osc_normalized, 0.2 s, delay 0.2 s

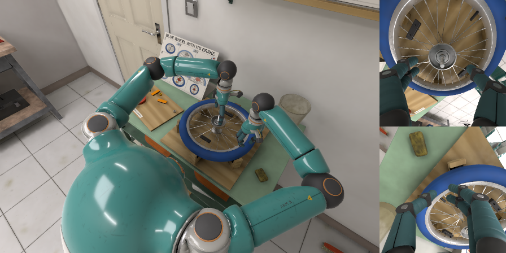R 490 -124 146, 0 0 -100, -77 64 0, 20, tips 0 -20 146, 12 19 148, -12 14 147. L 518 50 181, 1 0 -100, -76 -65 0, 95, tips 0 56 145, 12 -55 147, -12 -55 147. Base. Camera -11 -248 820, 46 42 -78, 68 -74 0

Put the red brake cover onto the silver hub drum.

[0.000, 0.000, 0.000, 0.000, 0.000, 0.000, 0.79, 0.000, 0.000, 0.000, 0.000, 0.000, 0.000, 0.000, 0.000, 0.000, -0.064, 0.303, -0.023, 0.000, -0.005, 0.222, -0.52, 0.000, 0.000, 0.000, 0.000, 0.000, 0.000, 0.000, 0.000, 0.000, 0.000, 0.000, 0.000]
